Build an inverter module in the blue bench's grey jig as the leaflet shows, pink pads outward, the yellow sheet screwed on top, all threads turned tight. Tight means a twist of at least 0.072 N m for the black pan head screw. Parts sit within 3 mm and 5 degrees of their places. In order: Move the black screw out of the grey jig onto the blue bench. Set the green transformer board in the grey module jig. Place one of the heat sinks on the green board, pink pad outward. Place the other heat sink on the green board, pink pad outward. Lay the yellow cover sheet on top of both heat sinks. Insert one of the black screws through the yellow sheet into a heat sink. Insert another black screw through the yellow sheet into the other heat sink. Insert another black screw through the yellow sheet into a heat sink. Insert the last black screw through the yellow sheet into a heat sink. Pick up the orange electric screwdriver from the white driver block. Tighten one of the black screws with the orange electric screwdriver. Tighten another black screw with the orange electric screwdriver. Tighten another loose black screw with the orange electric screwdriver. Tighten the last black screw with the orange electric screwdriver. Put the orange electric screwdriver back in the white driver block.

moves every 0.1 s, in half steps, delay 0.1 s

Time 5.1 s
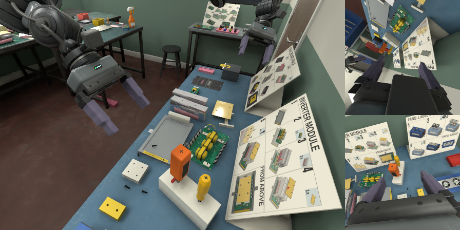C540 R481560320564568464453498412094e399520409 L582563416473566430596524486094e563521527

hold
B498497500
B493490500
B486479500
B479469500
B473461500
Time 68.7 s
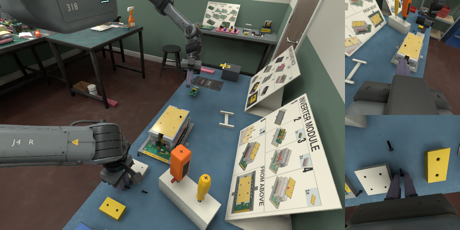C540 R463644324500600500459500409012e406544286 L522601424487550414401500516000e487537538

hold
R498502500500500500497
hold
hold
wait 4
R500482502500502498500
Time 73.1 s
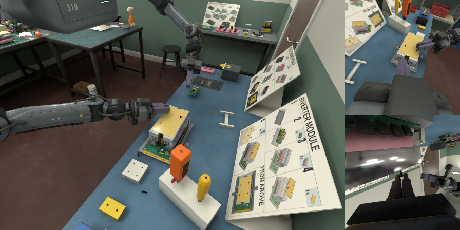C540 R501613397595515527472499596008e383577329 L522601424487550414401500516000e487537538

hold
R496510499
hold
hold
R496502499
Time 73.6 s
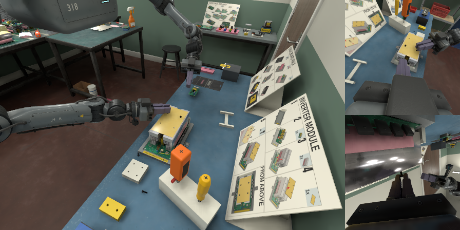C540 R502613397595514527472499596008e383577329 L522601424487550414401500516000e487537538

R496498499
R498498500
R502502500500500502500
R504506501
R502508500
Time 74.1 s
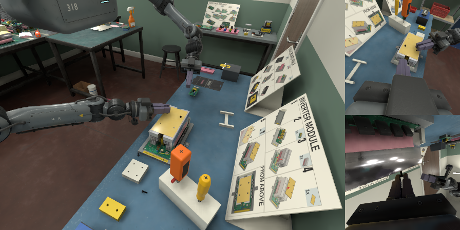C540 R502613397595515527472499596008e383577329 L522601424487550414401500516000e487537538

R498508500
hold
hold
R500500500
R502494502
hold
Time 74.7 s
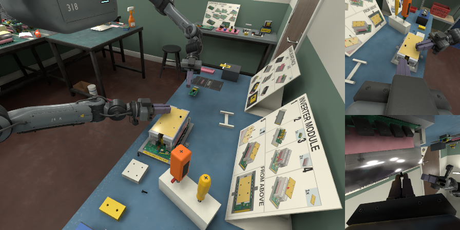C540 R502614397595515527472499596008e383578330 L522601424487550414401500516000e487537538

R502496500
hold
hold
hold
R498498500504500488500
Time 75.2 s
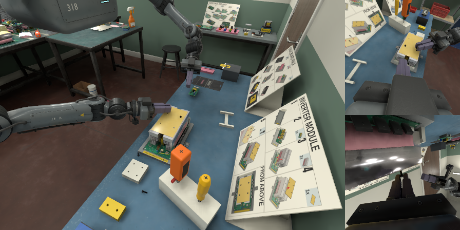C540 R502613397595516527472499596008e384578329 L522601424487550414401500516000e487537538

R494498499507500479500
R492500499507500477500
R494498499507500479500
R498498500504500486500
R500500500501500494500
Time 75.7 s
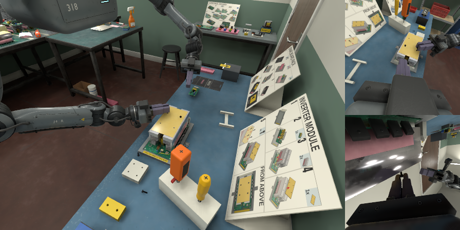C540 R501612397596497528472499596008e383578332 L522601424487550414401500516000e487537538

R500504500
R500510500
R500510500
R500508500
hold
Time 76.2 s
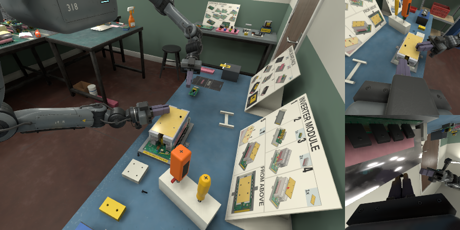C540 R501613397596495528472499596008e384579333 L522601424487550414401500516000e487537538

hold
hold
R498504500
R500502500
R500500500
R502500498
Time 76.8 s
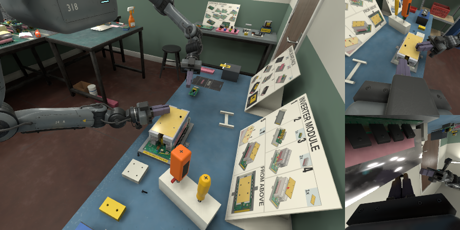C540 R501613397596496528472499596008e384579333 L522601424487550414401500516000e487537538

hold
R502500500
hold
hold
hold
R500502500
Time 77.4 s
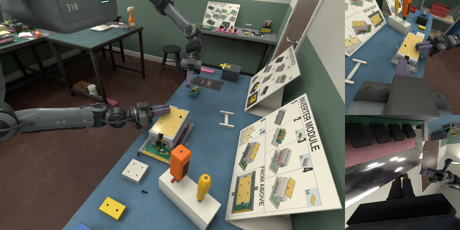C540 R502613397596496528472499596008e384579333 L522601424487550414401500516000e487537538

R500504500
R500506500
R498506502
hold
hold
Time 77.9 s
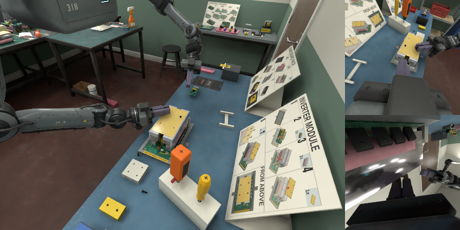C540 R501614397596496528472500596008e384579334 L522601424487550414401500516000e487537538

R498504502
R498506500
R496506499
R496504499500500500511
hold
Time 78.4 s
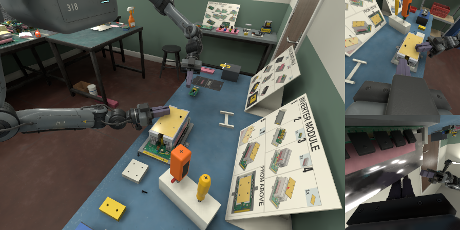C540 R501615397596496528472499596008e384579334 L522601424487550414401500516000e487537538

hold
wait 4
R500500500
hold
hold
R498484500498500502500
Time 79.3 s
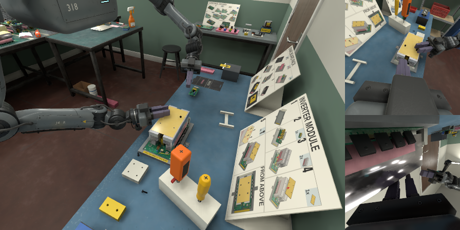C540 R501615397596496528472500596019e384579334 L522601424487550414401500516000e487537538

R493468495494500503500
R483464476481500506500e486478450
R474470454464498509496
R471482428440494514500
R473494412421490520500
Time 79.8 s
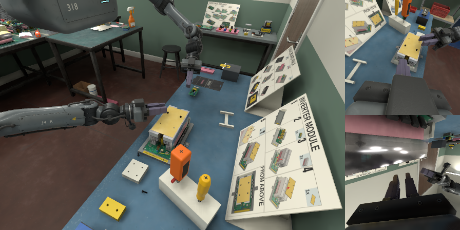C540 R496608390596508528471518594019e381574324 L522601424487550414401500516000e487537538

R478502410414482523500
R483510415414476525500
R484518419414468525500
R484520425418460525500
R484522425424454528500
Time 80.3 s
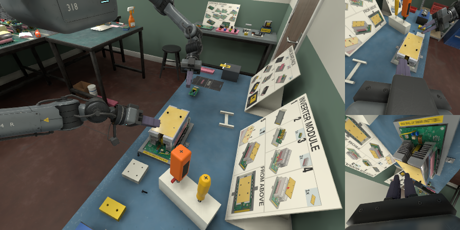C540 R490610366582551525443569545015e380556298 L522601424487550414401500516000e487537538

R483526427426448529500
R483528429432442529500
R483530429437438532500
R482532423443434537500
R482534423449430538500e580484486
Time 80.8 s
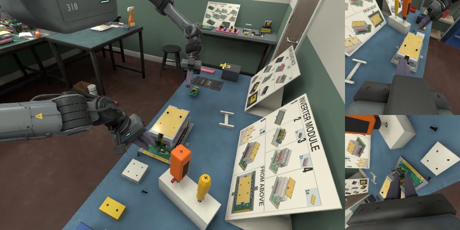C540 R485617346552584515424553463015e391541285 L522601424487550414401500515000e487537538

R480538421456426541500
R478546420462424543500
R480554423472430541500
R481560431481438538500
R486556454488456529500
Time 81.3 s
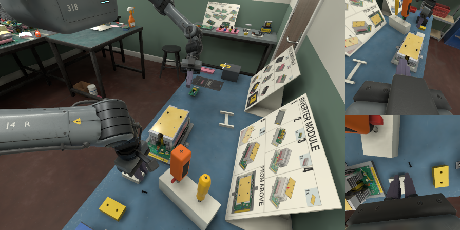C540 R480630324511599503460508409015e410539284 L522601424487550414401500515000e487537538

R493542479494474515500
R495524493497488508500
hold
R500502500
hold
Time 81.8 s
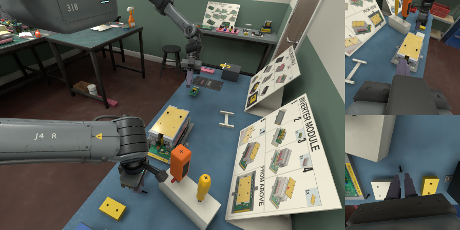C540 R478637319500600500477500403015e418541286 L522601424487550414401500516000e487537538

hold
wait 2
R499518504500502500500
R499536506500504500500
R499534506
R502520500
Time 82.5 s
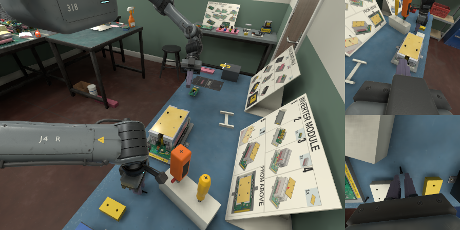C540 R478641320500600500475500403015e418543287 L522601424487550414401500516000e487537538

hold
R500502500
R500502500500500500497
hold
hold
hold
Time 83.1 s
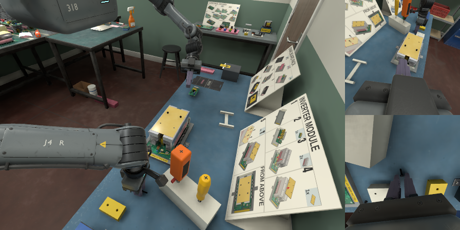C540 R478644320500600500475500403015e419544288 L522601424487550414401500516000e487537538

R498502500500500500497
hold
R498502500500500500497
hold
hold
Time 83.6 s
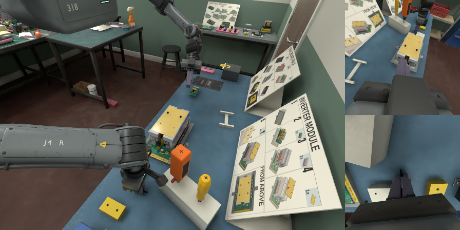C540 R478644320500600500475500403008e419544288 L522601424487550414401500516000e487537538

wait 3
R500484500500502498500
R502464502501508496500
R508446513504524488500
R516440528511542479500
R525440544518562470500
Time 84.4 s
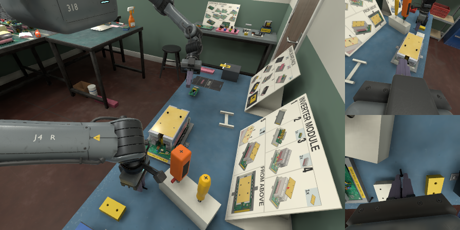C540 R479637321505600501466503406008e416542286 L522601424487550414401500516000e487537538

R531442555525574465500
R533450557535578464500
R533456555541576465500
R531460553547574468500
R531460555553572469500
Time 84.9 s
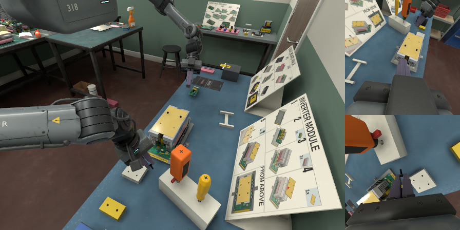C540 R487622335539591512422540451008e400540284 L522601424487550414401500516000e487537538

R531462553559568469500e448508509
R530462550564564472500
R529462552568558473500
R529462554572554473500
R529462556578548476500
